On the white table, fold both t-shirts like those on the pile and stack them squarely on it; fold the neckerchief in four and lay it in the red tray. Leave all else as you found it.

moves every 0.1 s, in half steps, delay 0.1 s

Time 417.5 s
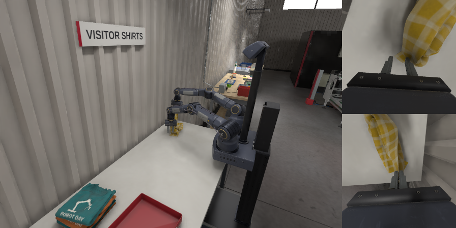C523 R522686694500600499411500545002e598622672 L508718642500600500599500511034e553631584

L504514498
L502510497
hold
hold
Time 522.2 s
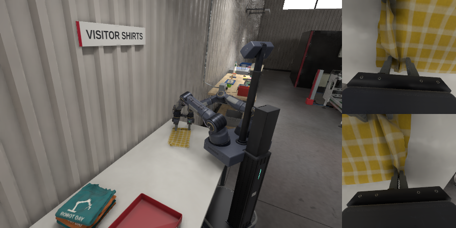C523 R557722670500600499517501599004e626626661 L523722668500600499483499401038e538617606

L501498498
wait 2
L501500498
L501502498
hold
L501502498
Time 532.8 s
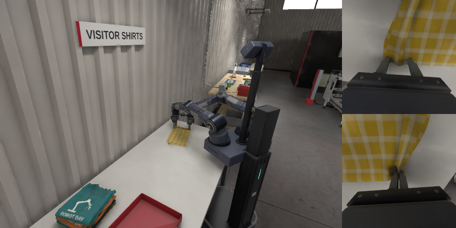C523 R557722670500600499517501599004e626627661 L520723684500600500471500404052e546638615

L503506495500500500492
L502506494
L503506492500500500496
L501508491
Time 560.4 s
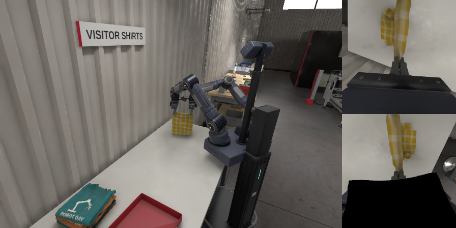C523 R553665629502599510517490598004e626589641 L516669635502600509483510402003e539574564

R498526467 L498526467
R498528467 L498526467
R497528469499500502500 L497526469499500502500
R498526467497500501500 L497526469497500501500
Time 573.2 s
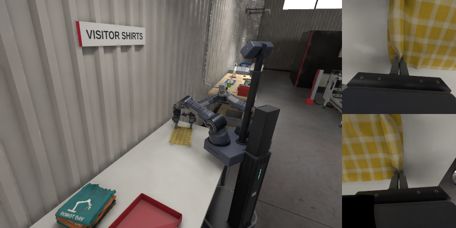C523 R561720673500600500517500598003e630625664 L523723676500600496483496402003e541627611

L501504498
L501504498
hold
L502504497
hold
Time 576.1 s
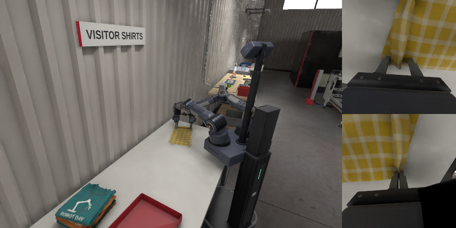C523 R561720673500600500517500598003e630625664 L524723682500600496483496402053e546634615

L502502497
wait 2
R501498498 L503502499
L503502502
R498498499 L504502505
R498498499 L504502505
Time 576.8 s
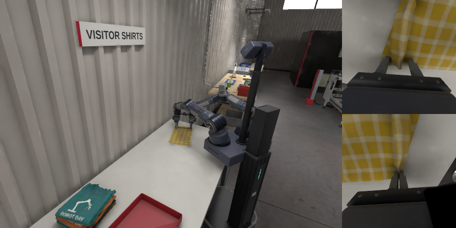C523 R561720673500600500517500598003e630625664 L524723683500600496483496402053e546636615

R498498499 L504502505
R498498499 L502502504
L502504501502500501500
L504504498503500502500
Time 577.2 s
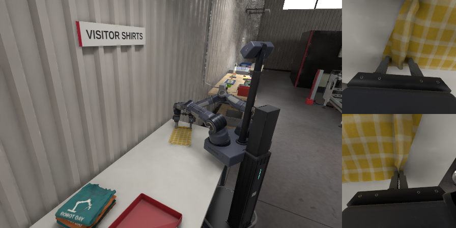C523 R560720673500600500517500598003e629625663 L525723684500600496482496402053e548638616

L502504497503498502500
L502504497504498501500
hold
L501502496500500500500
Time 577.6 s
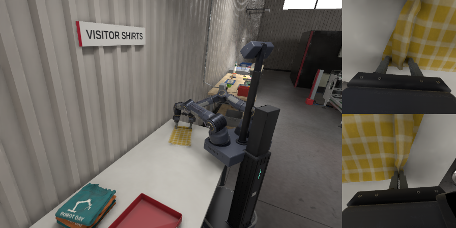C523 R560720673500600500517500598003e629625663 L525723684499600499483499401053e546635615

hold
L502502497
hold
L502504497
L502506497
hold
L502508497
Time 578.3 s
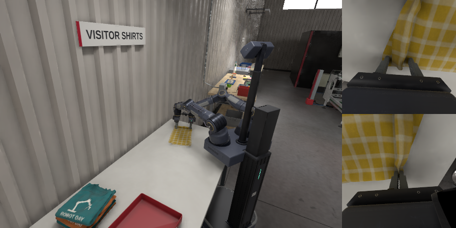C523 R560720673500600500517500598003e629625663 L525723684499600499483499401053e546635615

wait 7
L501506496
L501506496500500500500
hold
L502506497502500501500
L502508497
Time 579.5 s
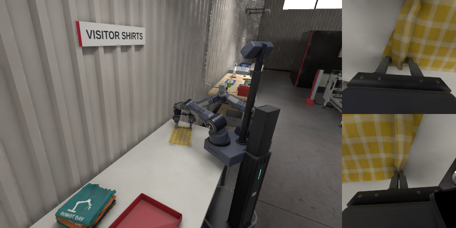C523 R560720673500600500517500598003e629625663 L525723684500600499483499401053e546635615

hold
hold
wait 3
L502506494500500500494
L501508491
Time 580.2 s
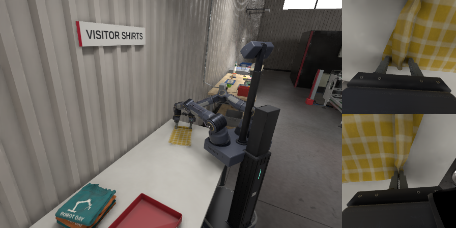C523 R560720673500600500517500598003e629625663 L525723684499600500483499401053e546634615

L501508491500500500490
L501508488
L502508489500500500493
L501508488498500499500
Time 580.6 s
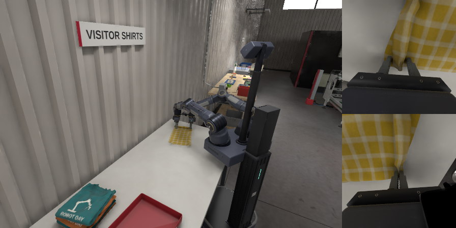C523 R560720673500600500517500598003e629625663 L524723683499600500483499401037e545633614

L502508489498500499496
L501508488
L501508488500500500495
L501508488
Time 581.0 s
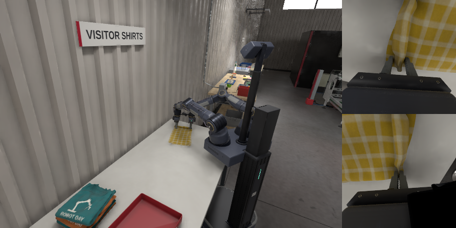C523 R560720673500600500517500598003e629625663 L524723682499600499483499401028e544631613

L502508489
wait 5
L503508492498500499495
L501508491
L501508488498500499490
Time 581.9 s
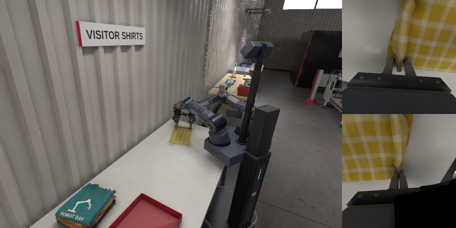C523 R560720673500600500517500598003e629625663 L524723681499600499483499401028e544631613

L502508487
L501508488498500499490
L501508488498500499494
L501510488497500501491
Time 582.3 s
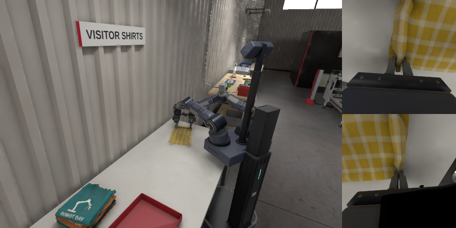C523 R560720673500600500517500598003e629625663 L524723680499600499483499401018e543630612

L501508488
L501508488500502500494
L502508487
L501508488498500499500
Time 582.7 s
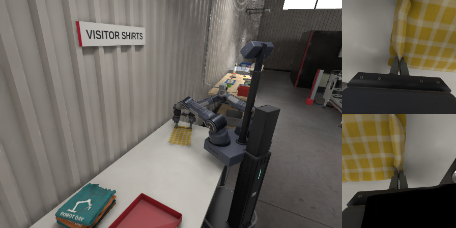C523 R560720673500600500517500598003e629625663 L524723679499600499483499402004e542628612

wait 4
L502510494
hold
hold
L502508494497500501505
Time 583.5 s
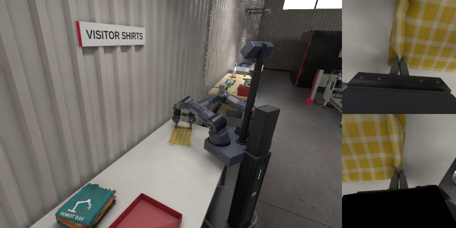C523 R560720673500600500517500598003e629625663 L524723679499600499483498401004e542628612

L502506494
L502506494500500500500
L502504494
hold
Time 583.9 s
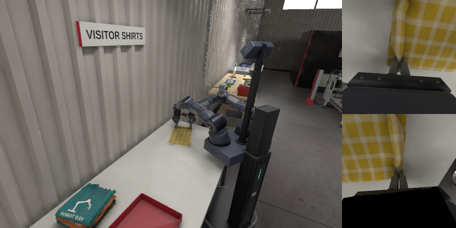C523 R560720673500600500517500598003e629625663 L524723678499600498483498401007e542628612

L503508495
L503508495498500499495
L503506495
hold
L503504495
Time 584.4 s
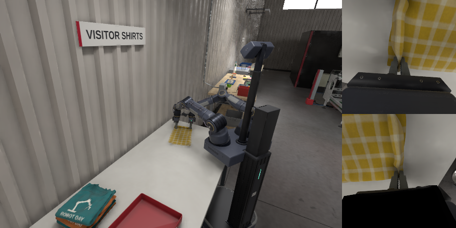C523 R560720673500600500517500598003e629625663 L524723678499600498483498401007e542628612

hold
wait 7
R501494498 L503498495500500500500
R502490497501500498500 L502492494
R503482495 L502484494503500499500
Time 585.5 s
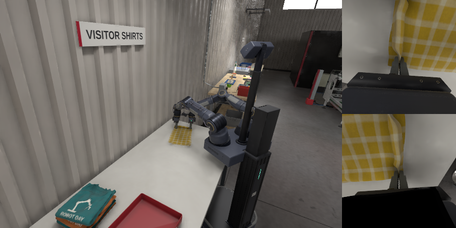C523 R560720673500600500517500598003e629624663 L524723678499600498483498401003e542627611

R503478495 L502478494
R503476495 L500472493503500499500
R503478492 L500474493
R501478491 L500474493
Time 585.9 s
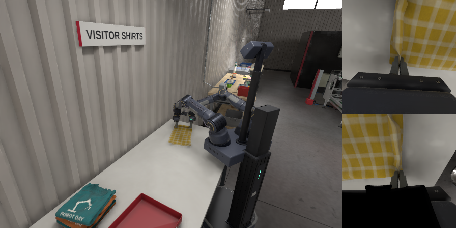C523 R560715672501600500517500598003e630621663 L523718677500600500483500401003e540622609

R501478491 L501474491
R501478491 L502474489
R501478488 L501474488
R501478488 L499476487
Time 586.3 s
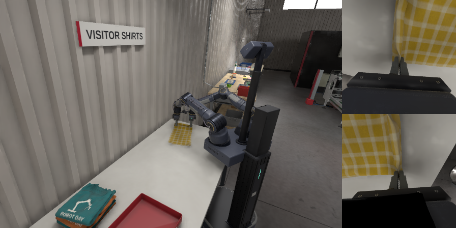C523 R560711671500600500517500598003e631618662 L523713675500600500483500401003e540617607

R501478488 L499478487
R499482490e502498501 L501482488
R498488492 L500486493
R501494496 L501492496
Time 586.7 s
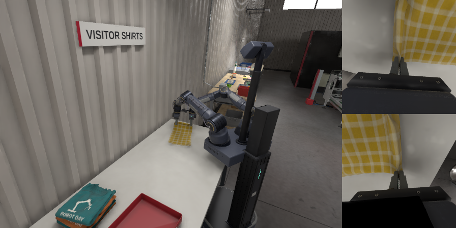C523 R560707669500600500517500598003e631616662 L523709673500600500483500401003e539613605

hold
hold
hold
R502494497 L501494498
R502490497 L502488497
